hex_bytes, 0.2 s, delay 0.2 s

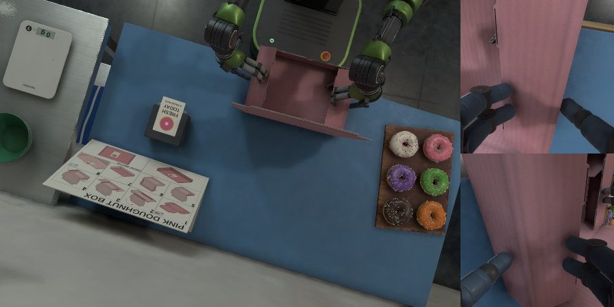R 79 1302 294, 66 65 -38, 64 -75 -16, 51, tips 0 -34 146, 12 36 147, -12 33 147. L 374 1312 211, -28 95 -15, 94 24 -25, 45, tips 0 31 146, 12 -33 146, -12 -29 146. Base. Camera 1377, 0 100 3, 100 0 0

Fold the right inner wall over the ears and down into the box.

80C80C83B9747F67B698D8008008008007EE800800800800800800800800800800AD3800800800800800800800800800800800800
